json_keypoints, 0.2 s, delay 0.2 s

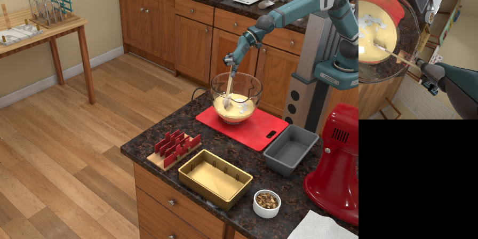R -69 -739 1196, -68 -56 -48, 72 -64 -27, 0, tips 66 95 79, 22 46 58, 5 45 53. Base. Camera 968 -1634 1915, -66 45 -60, 55 83 1
{"arm": {"points": [12.3, -671.8, 1254.0, -76.1, -732.3, 1199.0, -61.8, -745.1, 1193.7], "thumb": [66.3, 94.7, 79.2], "index": [22.5, 45.7, 58.1], "middle": [5.0, 44.8, 53.3]}, "base": [0.0, 0.0, 0.000]}

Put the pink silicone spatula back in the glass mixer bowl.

{"arm": {"points": [15.8, -653.8, 1305.7, -72.2, -711.6, 1247.3, -58.0, -724.6, 1242.0], "thumb": [64.5, 95.4, 79.8], "index": [23.4, 46.6, 55.5], "middle": [5.0, 46.3, 52.2]}, "base": [-0.1, 0.0, 0.000]}
